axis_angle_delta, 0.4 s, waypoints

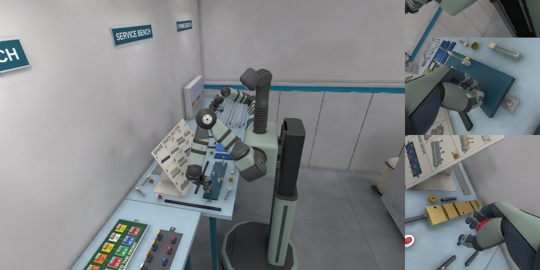R 427 -370 149, 0 1 -100, 90 44 0, 22, tips 13 22 105, 20 57 105, 6 56 105, -8 34 55. L 298 168 30, 0 0 -100, 25 97 0, 8, tips 12 -29 104, 21 -49 105, 4 -50 105, -9 -36 47. Base. Camera 54 1007 842, 25 -84 -48, -97 -26 -6

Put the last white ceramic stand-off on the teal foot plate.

right position: 0.0 0.0 0.0; gripper: 2.2; thumb: 0.0 0.0 0.0; index: 0.0 0.1 0.0; middle: 0.0 0.0 -0.1; ring: 0.0 0.0 0.0
left position: -0.1 0.0 -0.3; rotation: 0.92 0.34 -0.19 0.1; gripper: 0.0; thumb: 0.3 -1.0 -0.3; index: -0.2 0.5 -0.2; middle: 0.0 0.5 -0.2; ring: 0.0 0.0 0.1
base: 0.0 0.0 0.0
